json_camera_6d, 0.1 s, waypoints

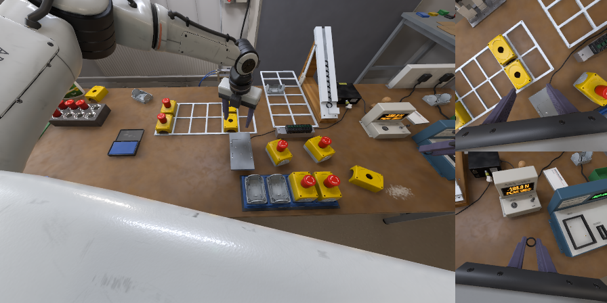R 716 -4 535, 17 13 98, 92 33 -21, 25. L 38 -127 610, 0 41 91, 91 37 -16, 81. Base. Head 13 57. Camera 544, 0 -54 -84
{"right": {"position": [0.716, -0.004, 0.535], "rotation": [0.347, -0.936, 0.059, 0.921, 0.329, -0.207], "gripper": 0.025}, "left": {"position": [0.038, -0.127, 0.610], "rotation": [0.407, -0.834, 0.372, 0.913, 0.372, -0.165], "gripper": 0.081}, "base": [0.000, 0.000, 0.000], "head": [0.218, 1.000]}

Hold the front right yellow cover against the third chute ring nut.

{"right": {"position": [0.717, -0.003, 0.535], "rotation": [0.347, -0.936, 0.060, 0.921, 0.329, -0.208], "gripper": 0.015}, "left": {"position": [0.027, -0.139, 0.623], "rotation": [0.235, -0.897, 0.375, 0.972, 0.217, -0.090], "gripper": 0.081}, "base": [0.000, 0.000, 0.000], "head": [0.210, 0.990]}
